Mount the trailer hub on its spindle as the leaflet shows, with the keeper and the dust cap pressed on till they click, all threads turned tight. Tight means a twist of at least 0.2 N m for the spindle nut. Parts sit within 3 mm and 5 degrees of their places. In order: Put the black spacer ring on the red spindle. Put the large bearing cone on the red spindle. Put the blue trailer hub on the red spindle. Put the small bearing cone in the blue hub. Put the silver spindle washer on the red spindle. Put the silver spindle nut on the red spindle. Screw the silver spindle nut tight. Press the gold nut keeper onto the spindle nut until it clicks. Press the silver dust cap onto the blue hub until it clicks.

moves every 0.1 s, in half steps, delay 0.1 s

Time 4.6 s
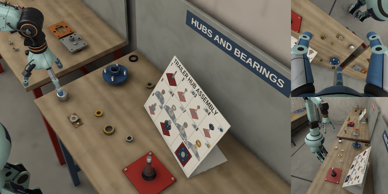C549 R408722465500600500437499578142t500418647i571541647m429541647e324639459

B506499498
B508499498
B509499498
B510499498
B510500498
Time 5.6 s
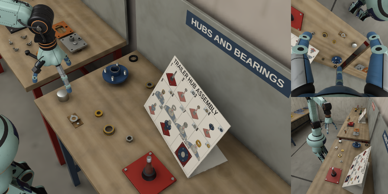C549 R416722469500600500438499578142t500418647i571541647m429541647e332639464

B507499498
B505500499
B504500499
hold
hold
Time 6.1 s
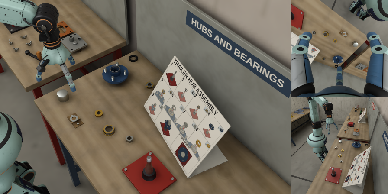C549 R418722470500600500438499579142t500418647i571541647m429541647e335639466

hold
hold
hold
hold
hold
hold
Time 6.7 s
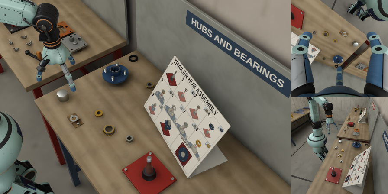C549 R419722470500600500438499579142t500418647i571541647m429541647e335639466

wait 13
B500498500
B501492499
B502485497
B502478496
B503472496
B503469495
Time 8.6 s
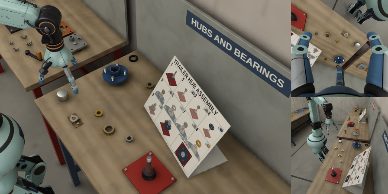C549 R422722466500600500439500579142t500418647i571541647m429541647e339639462

B503467495
B503469495
B503472496
B503476496
B502482497
